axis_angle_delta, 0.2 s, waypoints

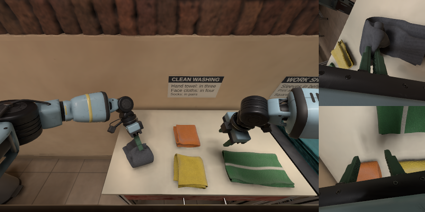R 430 -286 939, 17 0 -99, -99 0 -17, 55. L 412 89 885, -54 -33 -78, 67 40 -63, 7. Base. Head 0 44. Camera 139 0 1410, 72 0 -69, 0 -100 0

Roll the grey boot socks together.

right position: 0.0 0.0 0.0
left position: 1.1 0.7 -1.6; rotation: -0.48 0.81 0.34 5.8; gripper: 4.2
base: 0.0 0.0 0.0
